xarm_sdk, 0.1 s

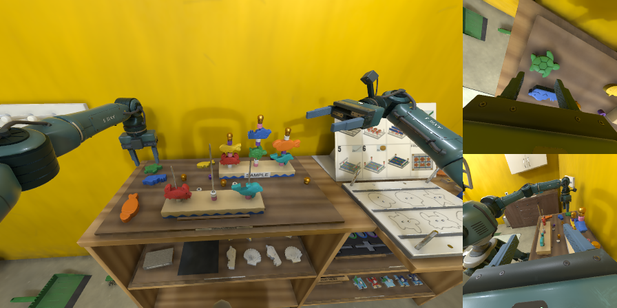R 510 -271 272, -14 98 -15, 99 14 0, 91. L 641 300 71, 0 0 -100, 21 -98 0, 61. Base. Camera 119 -5 409, 86 -4 -52, -5 -100 0
right.set_servo_cartesian([510.1, -270.7, 271.8, 178.8, -81.1, 99.4])
right.set_gripper_position(705)
left.set_servo_cartesian([640.6, 300.1, 70.7, 179.8, 0.1, 12.1])
left.set_gripper_position(472)
base.move(0.0, 0.0, 0.0)

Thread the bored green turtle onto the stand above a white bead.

right.set_servo_cartesian([510.2, -270.7, 271.8, 178.9, -81.1, 99.3])
left.set_servo_cartesian([640.7, 300.1, 67.5, 179.8, 0.0, 12.1])
